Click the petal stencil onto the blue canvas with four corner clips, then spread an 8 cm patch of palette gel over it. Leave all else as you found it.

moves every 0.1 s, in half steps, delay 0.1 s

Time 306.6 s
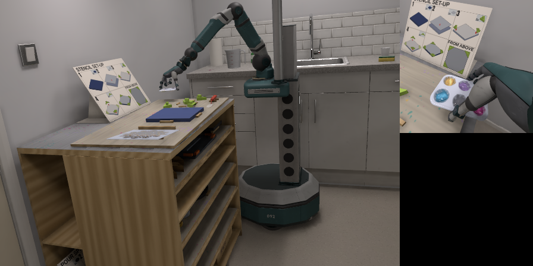C517 R448580736488586451403500524061t515494625i515595626m506546563e550484782

R484532440498492500500
R484532448498492502500
R492522467
R498508490500498500500
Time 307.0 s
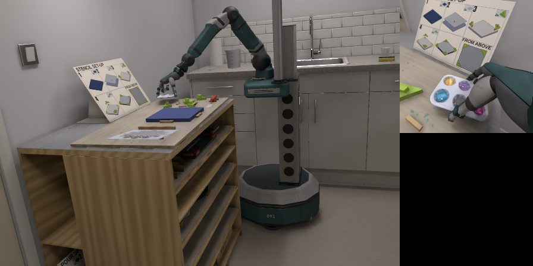C517 R445586726490586450402500519061t515494625i515595626m506546563e544488777

R500498500
hold
hold
hold
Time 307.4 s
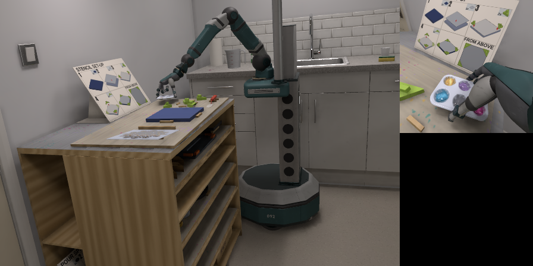C517 R445586726490586450402500519061t515494625i515595626m506546563e543489777

R500512502
R500522502
R500524500496504501500
R502518502490506502500
R503512504487510505500
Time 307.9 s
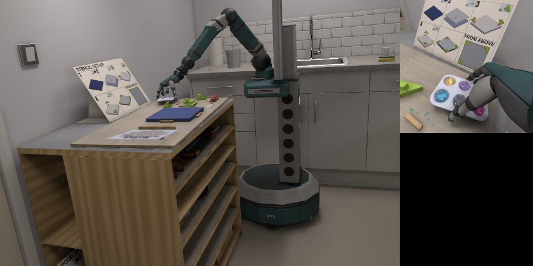C517 R445590726490586449402500520061t515494625i515595626m506546563e542490776

R503506504483514505500
R503502504479514506500
R502502502481514506500t500507502i500493501
R502502502488508502500t500502500i500498500
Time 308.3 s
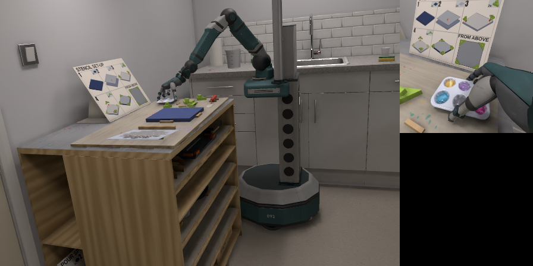C517 R445591726482578441404500529061t515494625i515595626m506546563e541490776

Rt500499500i500501500
Rt500497499i500503500
Rt500497499i500505499
Rt500496499i500507498m500499505
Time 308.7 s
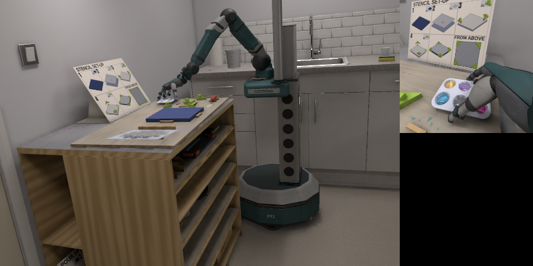C517 R445591726479575437405500532064t515492624i515598626m506546563e541491776

Rm500498507
Ri500506498m500498507
Rm500499507
Ri500504499
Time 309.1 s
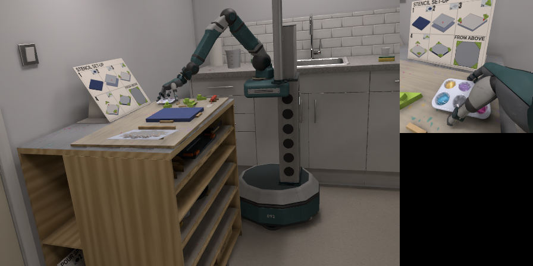C517 R445591726479575437405500532069t515488623i515601625m506544569e541491776

hold
Ri500503499
Rm500500501
hold
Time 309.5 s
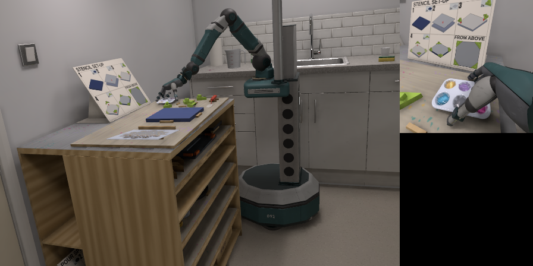C517 R445591726479575437405500532071t515488623i515605624m506543574e541491776

hold
R500476500
R502452502502498500500
R516430507516490497500
R531420514531478492500
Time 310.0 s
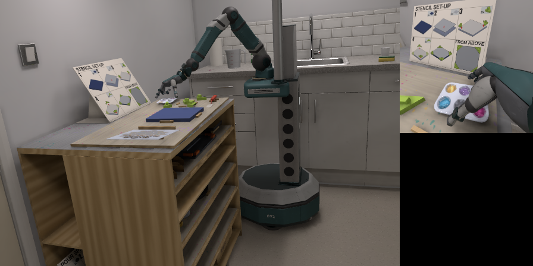C517 R446585726480576438405500531071t515488623i515605624m506543574e543489777

R542412516542470488500
R547410520546464485500
R548410519546460485500
R546418518542460486500
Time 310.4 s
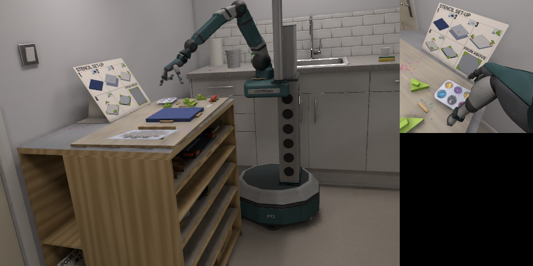C517 R455567731498592461400502509071t515488623i515605624m506543574e556481782

R531448510526472489500
R513480502
hold
R500500498
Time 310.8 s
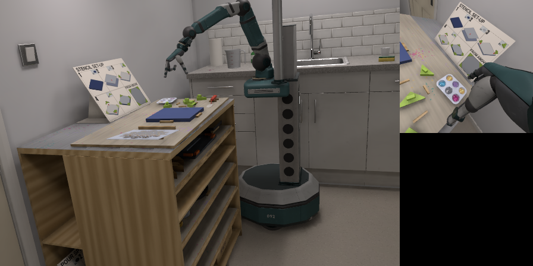C517 R461558733509597476400507494071t515488623i515605624m506543574e562478784

hold
hold
hold
R500496500e500494500
R500490500e500486500
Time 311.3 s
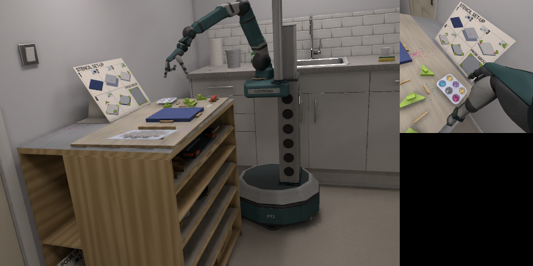C517 R460558733509597476400508494071t515488623i515605624m506543574e562479784

R500480500e500478500
R500472500e500472500
R500464500e500464500
R500458502e500458500
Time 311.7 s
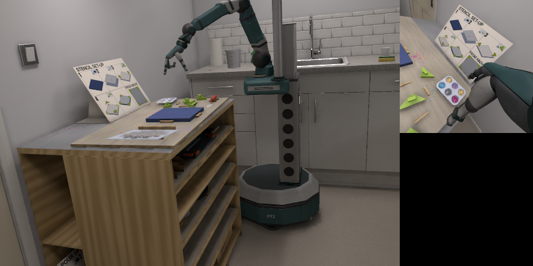C517 R460553733509597476400508494071t515488623i515605624m506543574e561475784

R500452502e502456502
R500448500e502456502
R500450500e502456502
R500452500e502456500
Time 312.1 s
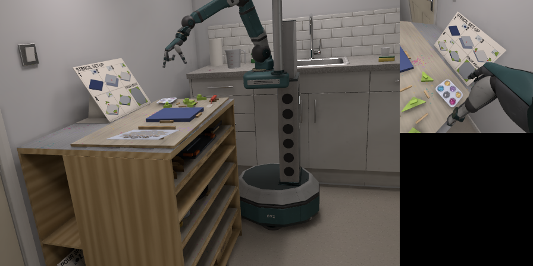C517 R460543733509597476400508494071t515488623i515605624m506543574e562466784

R500456500e500456500
R500456500e500456500
R500456500e500456500
R500458500e500456500
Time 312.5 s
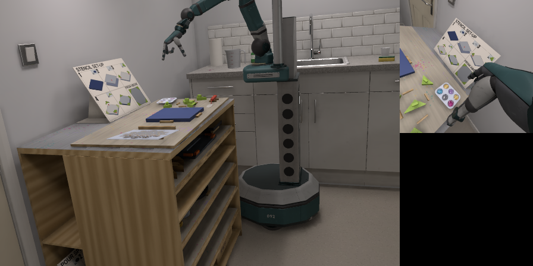C517 R460534733509597476400508494071t515488623i515605624m506543574e562456784

R500456500e500456500
R500458500e500456500
R500456500e500456500
R500458502e500456500
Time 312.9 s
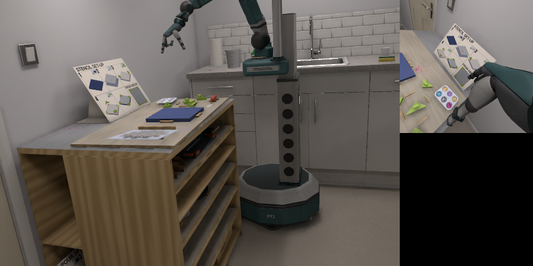C517 R460525733509597476400508494071t515488623i515605624m506543574e562447784

R500456502e500456500
R500456500e500456500
R500454500e500456500
R500458500e500456500
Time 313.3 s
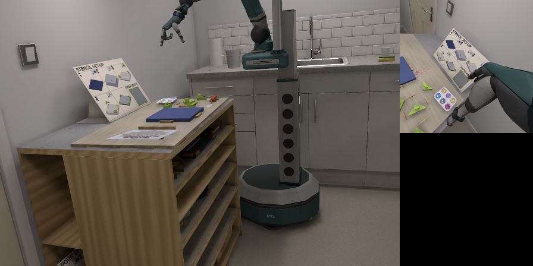C517 R460515733509597476400508494071t515488623i515605624m506543574e562438784

R500456500e500456500
R500456500e500456500
R500454500e500456500
R500454500e500456500
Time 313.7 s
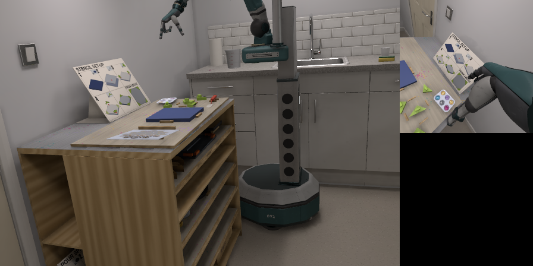C517 R460506733509597476400508494071t515488623i515605624m506543574e562428784

R500456500e500456500
R500458502e500456500
R500458502e500456500
R500456500e500456500
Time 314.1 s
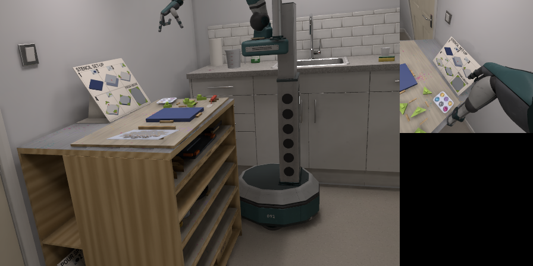C517 R460497733509597476400508494071t515488623i515605624m506543574e562419784

R500454500e500456500
R500456500e500456500
R500458500e500456500
R500460500e500456500
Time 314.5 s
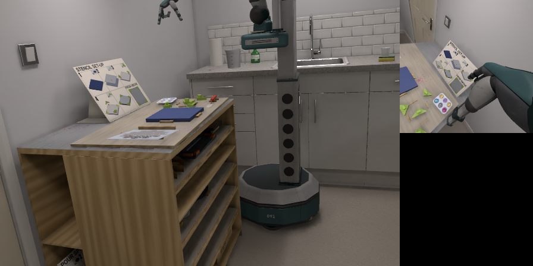C517 R460487733509597476400508494071t515488623i515605624m506543574e562410784

R500464500e498456500
R500470502e498462498
R500478502e498472500
R500488500e500486500
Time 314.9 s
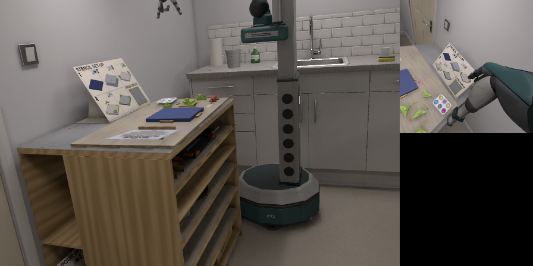C517 R460480733509597476400508494071t515488623i515605624m506543574e561401784

hold
R500498500
hold
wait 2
B500500499
